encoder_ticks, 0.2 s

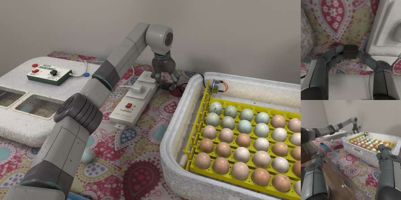R joints 66 51 -18 132 122 -54 61, 560 -55 237, 1 99 -12, 100 -1 1, 126, tips 0 -75 146, 12 74 147, -12 74 147. L joints 97 69 -37 46 -124 97 103, 664 758 59, 16 15 -98, -70 71 0, 29, tips 0 23 145, 12 -24 147, -12 -24 147. Torso joints 42. Camera 320 57 598, 28 73 -62, 92 -40 -5
2803,2624,1848,3545,3432,1430,2745,126,0,-75,146,12,74,147,-12,74,147,3153,2829,1631,2572,640,3148,3215,29,0,23,145,12,-24,147,-12,-24,147,42

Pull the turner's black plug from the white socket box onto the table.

2802,2625,1849,3546,3433,1430,2744,126,0,-75,146,12,74,147,-12,74,147,3131,2830,1632,2569,654,3133,3215,14,0,-4,132,12,0,138,-12,-1,139,42
